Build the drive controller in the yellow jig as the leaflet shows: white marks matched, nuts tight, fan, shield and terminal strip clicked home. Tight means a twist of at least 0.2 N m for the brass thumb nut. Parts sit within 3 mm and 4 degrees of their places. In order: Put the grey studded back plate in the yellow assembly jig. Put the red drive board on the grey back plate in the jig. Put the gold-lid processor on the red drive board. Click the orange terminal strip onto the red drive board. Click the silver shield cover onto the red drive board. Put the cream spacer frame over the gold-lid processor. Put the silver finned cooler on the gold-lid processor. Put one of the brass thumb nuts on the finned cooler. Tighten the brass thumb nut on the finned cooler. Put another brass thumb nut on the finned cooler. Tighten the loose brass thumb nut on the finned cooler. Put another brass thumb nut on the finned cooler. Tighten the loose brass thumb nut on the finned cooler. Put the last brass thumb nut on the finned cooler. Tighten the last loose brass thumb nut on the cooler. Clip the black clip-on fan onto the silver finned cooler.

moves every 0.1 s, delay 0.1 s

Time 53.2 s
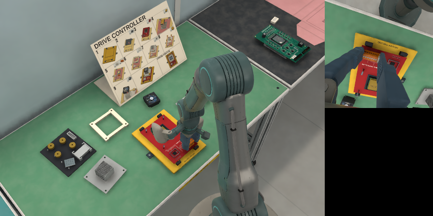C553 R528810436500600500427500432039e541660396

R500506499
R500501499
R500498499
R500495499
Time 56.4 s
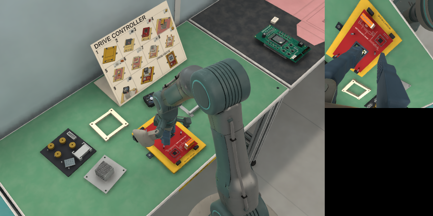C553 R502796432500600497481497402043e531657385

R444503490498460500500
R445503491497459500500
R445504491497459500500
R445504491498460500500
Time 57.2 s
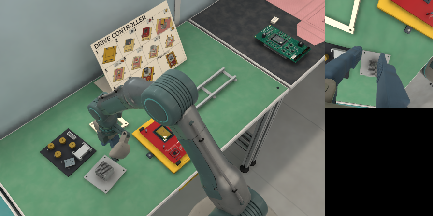C553 R455800425509600496585491448043e503671385

R447503492499461499500
R448503493500462499500
R454502494500466499500
R462501494501471499500
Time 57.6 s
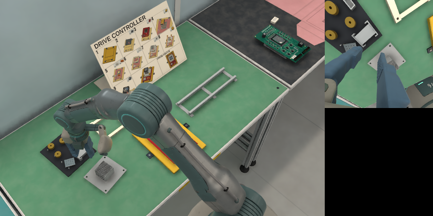C553 R431801422512599500599488504043e489682383

R474501496501480500500
R484500498500488501500
R493499500500495501500
hold
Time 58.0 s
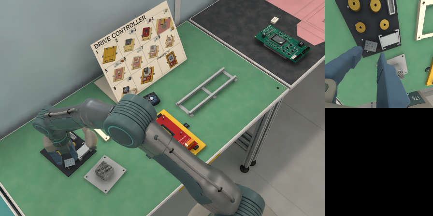C553 R421802420513599504594487530043e484686382

hold
hold
hold
hold
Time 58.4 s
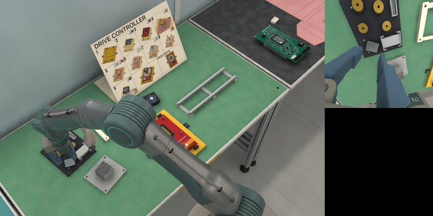C553 R421802420513599504594487530043e484686382

R503498500
hold
hold
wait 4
R502505501
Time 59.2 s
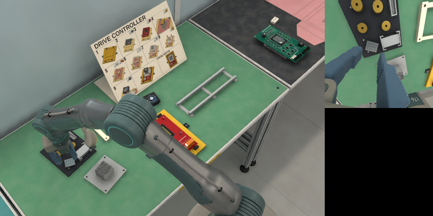C553 R421802420513599504594487530043e485686382

R502511501
R502517501
R502518500499500500500
R502519500
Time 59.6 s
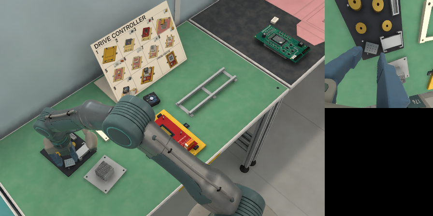C553 R421808421513599504594487530043e482690383

R501517500
R500512500
R500507499
R500502499
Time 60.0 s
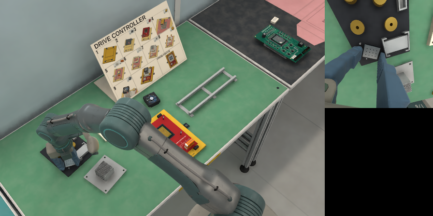C553 R421815421513599503594487530043e480693384

hold
hold
R501498500500500500460
R501498500500500500460
R501499500500500500460
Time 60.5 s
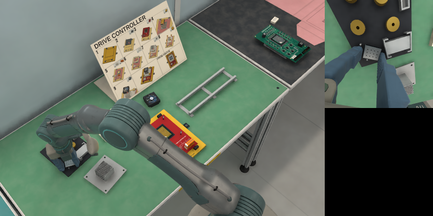C553 R421815421513599503594487530043e480693384

hold
R502499500500500500490
R502499500500500500490
R502499500500500500490
hold
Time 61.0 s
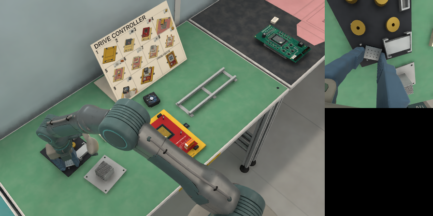C553 R421815421513599503594487530037e480693384

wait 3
R501489500
R503479500500501500500
R508470500500505501500
R517469500500513500500
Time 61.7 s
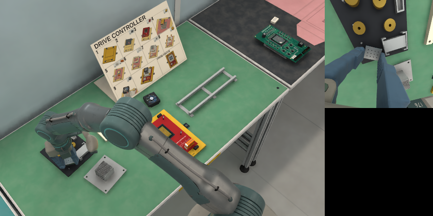C553 R422808421513599503595487527037e483689383

R532478502500526500500
R546490504500538500500
R554497505500545500500
R555497505499546500500
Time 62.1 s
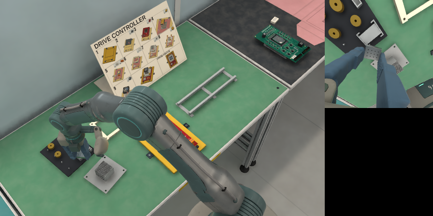C553 R439803422512599497596488476037e494678385

R555497504499545500500
R555497504499545499500
R555497504499546499500
R555497505499546500500
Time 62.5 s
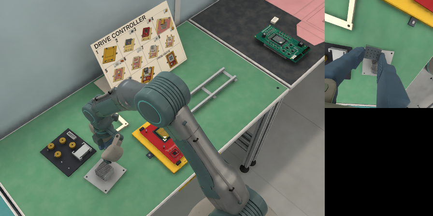C553 R463802424507599489559487420037e508669388

R555497505500545500500
R554497505500545499500
R554497505500545499500
R554498505500545500500
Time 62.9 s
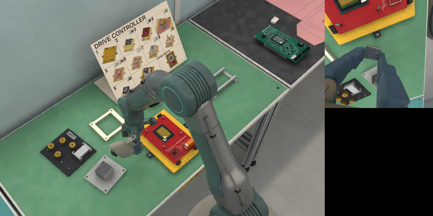C553 R486801426499599487495487401037e523662389

R554498505500545500500
R552498505500543499500
R543504505500536499500
R532512503500526499500
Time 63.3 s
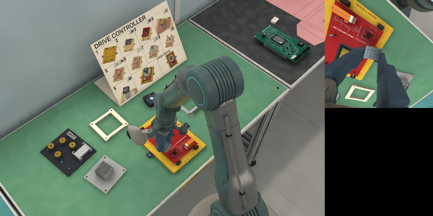C553 R507802428491599489437486423037e536658390

R517514502500514499500
R506512500
R500507499
R500501499501500500500
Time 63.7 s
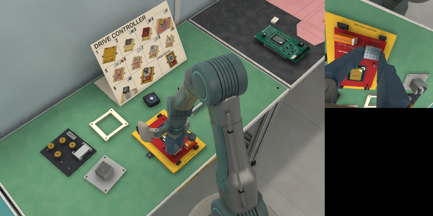C553 R512807429491599490428486432037e536660394

R500498499
R500499499500500500500
hold
R500499499
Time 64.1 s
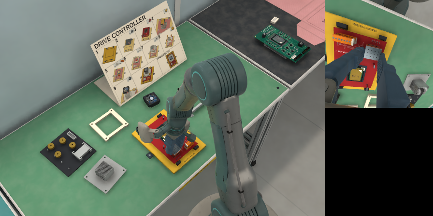C553 R512807429491599491428487432037e536660394

hold
hold
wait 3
R499499499
R499499498
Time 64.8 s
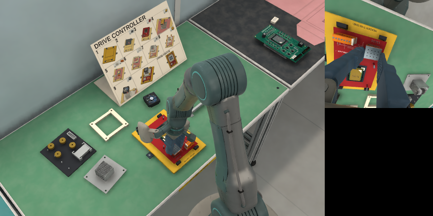C553 R511807429491599491428487432037e536660393

R499499498
hold
hold
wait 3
R501505500
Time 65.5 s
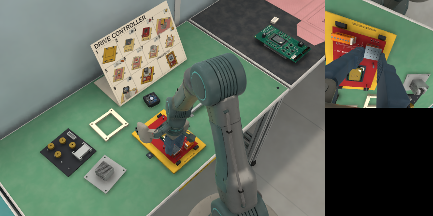C553 R511807429491599491428487432037e536660393

R501509500
R501509500
R501506499
R500506498
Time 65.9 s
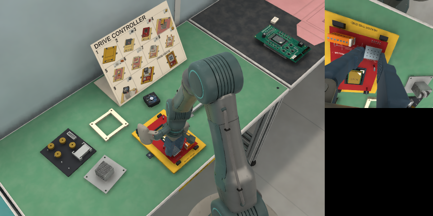C553 R511811429491599490428487432037e535662397

R500507499
R500508499
R500509499
R500510499
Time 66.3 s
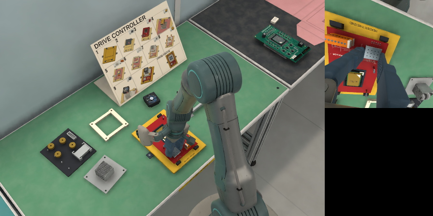C553 R511812429491599491428487432037e534662398

R500509499500500501500
R500506499
R500502499
R500498499
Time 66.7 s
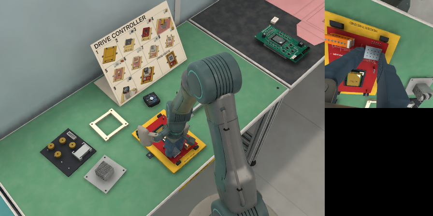C553 R511812429491599491428487432037e534662397

R500496499
R500496499
hold
hold
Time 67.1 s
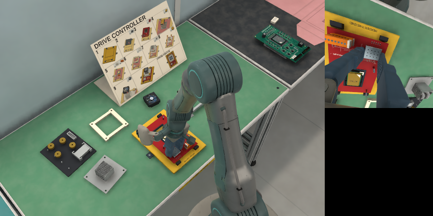C553 R511811429490599490428486432037e535662397

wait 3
R500500500
R500502500501500500510
R500501499501500500506
hold
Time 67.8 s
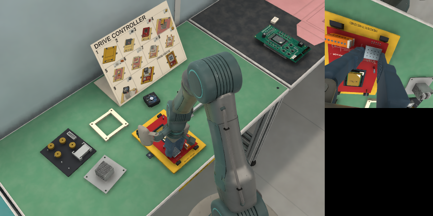C553 R511812429490599491428487432038e534662397

hold
hold
R500499499
R499498498
hold
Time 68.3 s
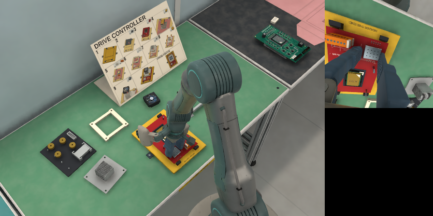C553 R511812429490599491428487432043e534662397

hold
hold
R500490499
R499480499
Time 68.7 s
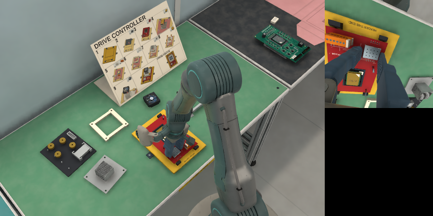C553 R511812429490599491428487432043e535661396

R496472501500497500500
R491471504500492500496
R477481513500482499500
R464493522500472499500
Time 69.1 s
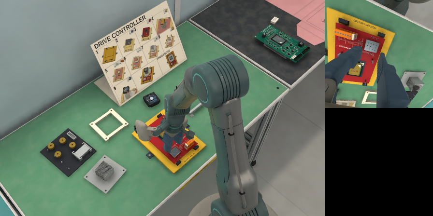C553 R508801430491599491434487426039e535658390

R457501527500467499500
R456502527501465500500
R457502526501465501500
R457502526501466500500
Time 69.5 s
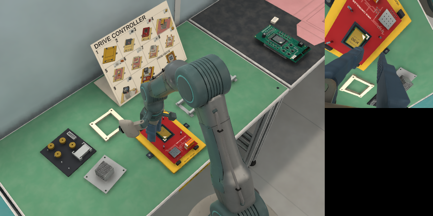C553 R490801442498599488477488403039e523666398

R457502526501466500500
R456502527501466501500
R457502527501466501500
R459502526501467501500
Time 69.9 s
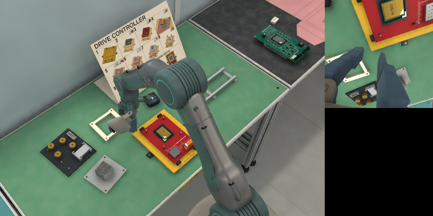C553 R471802454504599489528488405039e511678405

R464502522502471501500
R470501518502477501500
R480500512501484500500
R488500508501490500500
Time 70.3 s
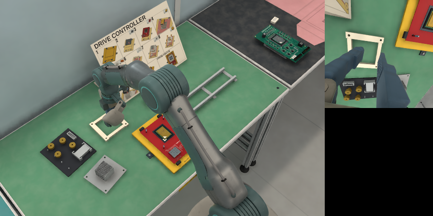C553 R456804464507599492564489424039e503688408

R495499503501495501500
hold
R501498500
hold
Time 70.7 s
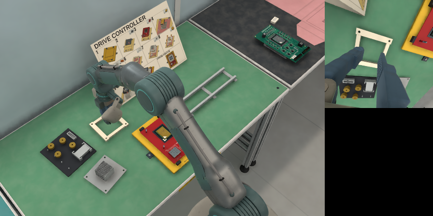C553 R454804465507599493569490428039e502689408

hold
hold
hold
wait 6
R499505497
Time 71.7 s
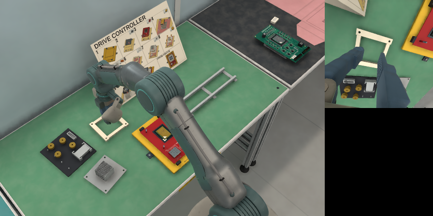C553 R454804465507599493569490428039e502689409

R497512494
R497519494
R499521497
R500521498
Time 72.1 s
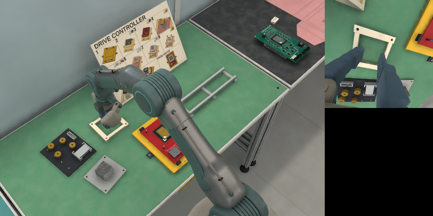C553 R452811464507599493568490428039e500693410

R501518499
R502512498500500500500
R503506497500500500514
R503501497
